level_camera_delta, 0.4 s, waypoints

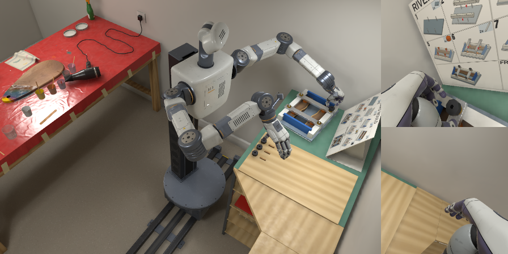R 369 1074 869, 0 100 0, 68 0 -73, 96, tips 15 -12 123, 21 106 124, 4 106 125, -13 107 122, -28 104 102. L 841 1329 1385, 0 100 1, -98 0 -18, 28, tips 16 -17 124, 15 -76 125, 6 -43 74, -10 -41 65, -21 -39 60. Base. Camera 2296, 1 74 67, 100 -1 0

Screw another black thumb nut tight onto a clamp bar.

R499500500 L430452460500534501499t500500500i500500500m500500500r500501501l500500500
